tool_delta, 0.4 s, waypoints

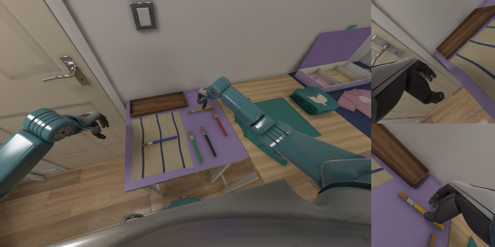R 96 521 505, 0 100 0, -27 0 96, 24, tips 15 27 125, 21 66 126, 4 66 126. L -353 456 285, 0 100 0, 21 0 -98, 44, tips 15 -18 124, 21 -77 125, 4 -77 125. Base. Camera 569, 0 82 58, 100 0 0

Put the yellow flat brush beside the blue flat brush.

R501500535500500500501t500500500i500500500m500500500 L500500500500500500501t500500500i500500500m500500500 B500500500
